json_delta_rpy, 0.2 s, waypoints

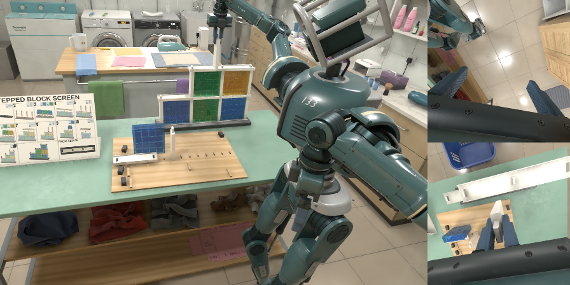R 188 -701 496, 0 -13 -99, -100 -3 0, 15. L 238 302 373, 0 -1 -100, 57 82 -1, 110. Base. Camera 588 738 855, -24 -81 -53, -97 24 7

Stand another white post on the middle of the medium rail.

{"right": {"position": {"x": -29.1, "y": -34.7, "z": 23.7}, "rotation": {"roll": -0.4, "pitch": 0.0, "yaw": 0.0}, "grip": 0.00}, "left": {"position": {"x": 0.1, "y": -0.1, "z": 0.2}}, "base": {"forward": 0.2, "left": 0.0, "turn_left": 0.0}}
